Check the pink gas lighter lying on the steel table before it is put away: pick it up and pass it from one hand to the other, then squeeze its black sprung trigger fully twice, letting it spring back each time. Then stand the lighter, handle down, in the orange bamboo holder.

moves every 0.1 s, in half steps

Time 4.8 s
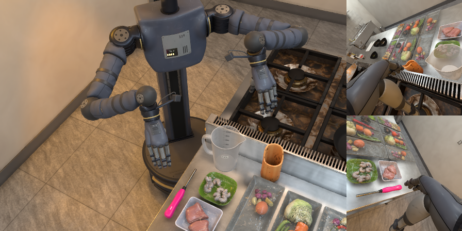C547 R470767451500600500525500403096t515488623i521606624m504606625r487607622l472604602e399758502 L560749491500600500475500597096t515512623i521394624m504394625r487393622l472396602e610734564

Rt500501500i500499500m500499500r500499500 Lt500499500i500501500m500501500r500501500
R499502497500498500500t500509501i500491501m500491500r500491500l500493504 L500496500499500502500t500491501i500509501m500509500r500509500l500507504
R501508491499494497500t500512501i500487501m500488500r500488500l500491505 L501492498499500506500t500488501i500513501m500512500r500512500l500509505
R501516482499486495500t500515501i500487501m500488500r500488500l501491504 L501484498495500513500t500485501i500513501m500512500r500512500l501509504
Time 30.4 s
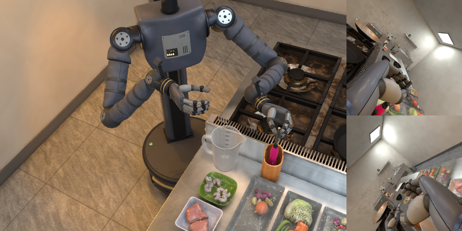C547 R511723475599500489489500401046t515516624i521577625m504577625r488578622l472579610e412782512 L572750452477503403404513523004t515465624i521444625m504446625r488448622l472449609e595779570

L500536500
L500526500
L500514500
L500508500e489512503
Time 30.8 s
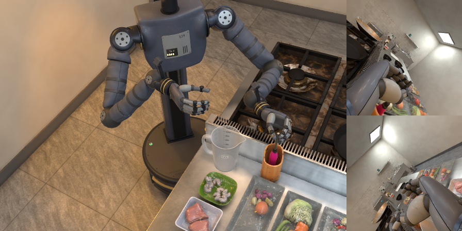C547 R511723475599500489489500401046t515516624i521577625m504577625r488578622l472579610e412782512 L572756452477502403404513523004t515465624i521445625m504446625r488448622l472449609e592784572

hold
hold
hold
hold
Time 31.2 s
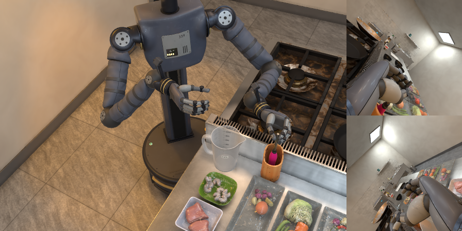C547 R511723475599500489489500401046t515516624i521577625m504577625r488578622l472579610e411782512 L572757452477503403404513523004t515465624i521445625m504446625r488448622l472449609e591785572

Lt501493498i500505498m500502499r500501500
Lt500498500i500502500m500501500
Lt500501500i500499500m500499500r500499500l500499500
Lt500502500i500498500m500498500r500498500l500497500
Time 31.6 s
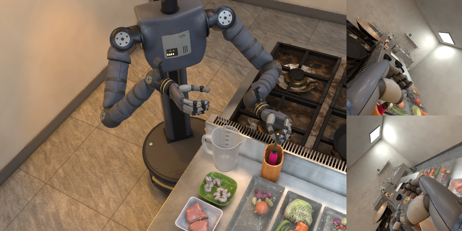C547 R511723475599500489489500401046t515516624i521577625m504577625r488578622l472579610e411782512 L572757452477503403404513523006t516466625i521444626m504446625r488448622l472449609e591785572

Lt500503500i500496500m500496500r500496500l500496500
Lt500504500i500495500m500495500r500495500l500495500
Lt500511500i500487500m500488500r500484500l500485500
Li500487500m500488500r500488500l500482500
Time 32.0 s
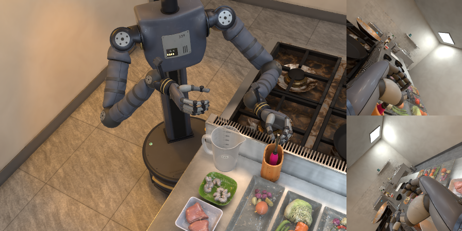C547 R511723475599500489489500401046t515516624i521577625m504577625r488578622l472579610e411782512 L572757452477502403404513523019t515472624i521437626m504439625r488440622l472441610e591785572

Lm500489500r500491499
Lr500494500l500492500
Lr500495500
hold
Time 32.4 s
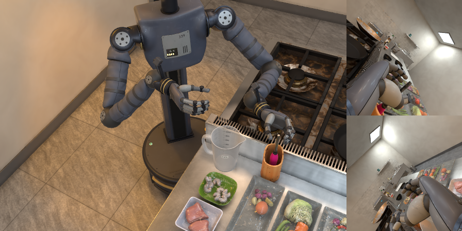C547 R511723475599500489489500401046t515516624i521577625m504577625r488578622l472579610e411782512 L572757452477503403404513523036t515478624i521428626m504428625r488428622l472426610e591785572

L499500502
L500498507
L504492516
L507484532
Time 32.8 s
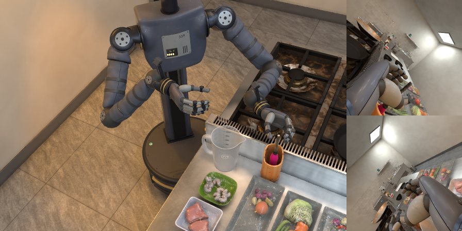C547 R511723474599500489489500401046t515516624i521577625m504577625r488578622l472579610e411782512 L573756454477503403404513523036t515479624i521427626m504428625r488427622l472425610e592785574

L510474546
L513460557
L515448565e541470541
L514446567e544464540
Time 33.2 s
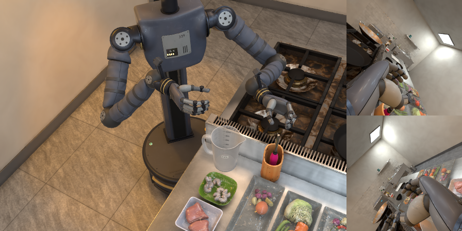C547 R511723475599500489489500401046t515516624i521577625m504577625r488578622l472579610e411782512 L575748466477503403404513523036t515479624i521427626m504428625r488427622l472425610e599781581

L512446561e538464537
L508460545e526472527
L507474527
L503488511
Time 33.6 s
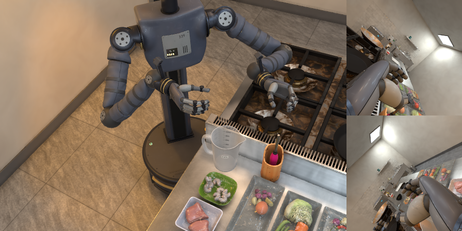C547 R511723475599500489489500401046t515516624i521577625m504577625r488578622l472579610e412782512 L578739476477503403404513523036t515479624i521427626m504428625r488427622l472425610e605775588

L501496503
hold
hold
hold
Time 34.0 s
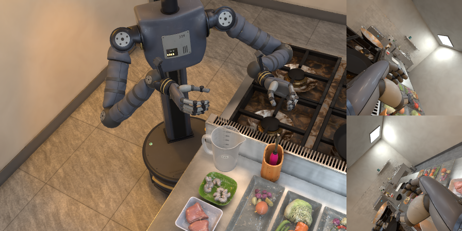C547 R511723475599500489489500401046t515516624i521577625m504577625r488578622l472579610e412782512 L578739476477503403404513523036t515479624i521427626m504428625r488427622l472425610e605775588

hold
hold
hold
hold
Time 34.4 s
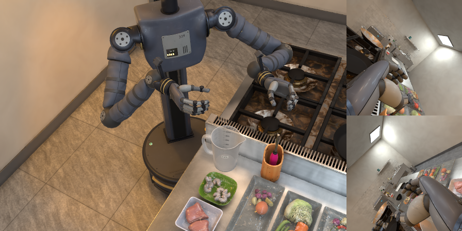C547 R511723475599500489489500401046t515516624i521577625m504577625r488578622l472579610e412782512 L578739476477503403404513523036t515479624i521427626m504428625r488427622l472425610e605775588

hold
hold
hold
hold
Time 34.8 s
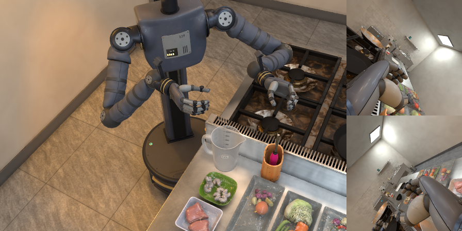C547 R511723475599500489489500401046t515516624i521577625m504577625r488578622l472579610e412782512 L578739476477503403404513523036t515479624i521427626m504428625r488427622l472425610e605775588

done
